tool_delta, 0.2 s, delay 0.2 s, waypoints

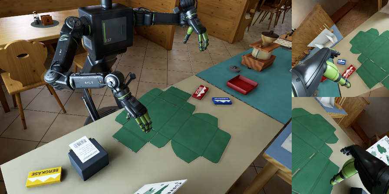R 4 618 604, 5 100 -3, 84 -6 -54, 96, tips 15 -12 123, 21 106 124, 4 106 125, -13 107 122, -28 104 102. L 283 399 991, 0 100 0, -64 0 77, 96, tips 15 12 123, 21 -106 124, 4 -106 125, -13 -107 122, -28 -104 102. Base. Camera 1517, 4 62 79, 100 -6 0

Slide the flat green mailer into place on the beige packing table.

R497499519t500500500i500500500m500500500r500500500l500500500 L511498555500500500500 B500500500
